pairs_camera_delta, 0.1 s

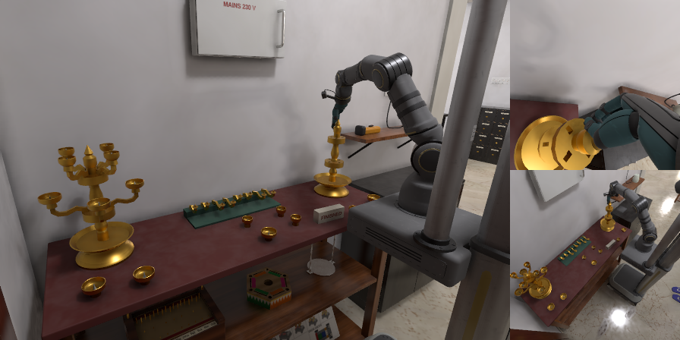R 347 -183 1276, -5 99 13, 19 -11 98, 0, tips 25 46 96, 18 51 105, 5 54 105. Base. Camera 523, 1 -95 -32

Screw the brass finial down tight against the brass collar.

position x=-5 y=-3 z=+4 rotation rx=-0.4 ry=+0.2 rz=-0.2 grip=+28 thumb thumb_x=-11 thumb_y=-32 thumb_z=+9 index index_x=+2 index_y=+9 index_z=+1 middle middle_x=-1 middle_y=+7 middle_z=+0
